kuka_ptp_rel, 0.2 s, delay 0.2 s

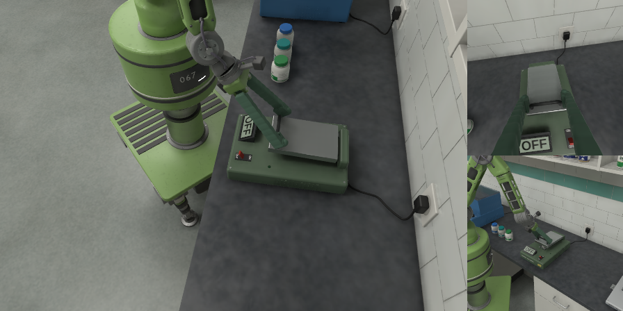R joints 10 26 135 -83 -29 33, 578 69 150, 42 42 -81, 71 -70 0, 91. Torso joints 114. Camera 1030 -373 926, -48 30 -83, 57 82 -4

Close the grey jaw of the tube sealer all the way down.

PTP_REL {A1 0.44, A2 0.63, A3 0.45, A4 2.02, A5 -0.86, A6 -2.62}
GRIP(82.4)
